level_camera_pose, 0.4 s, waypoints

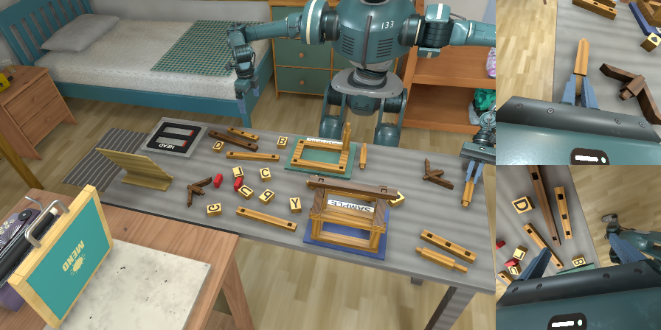R -93 839 1190, 0 100 0, 45 0 89, 110. L 636 982 822, -42 57 -71, -86 0 51, 11. Base. Camera 1001, -8 70 70, 99 12 0
R477710548500600500545500589110 L659746455458557429414500551011 B500500500

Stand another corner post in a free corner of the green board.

L650735455468564430409500542000
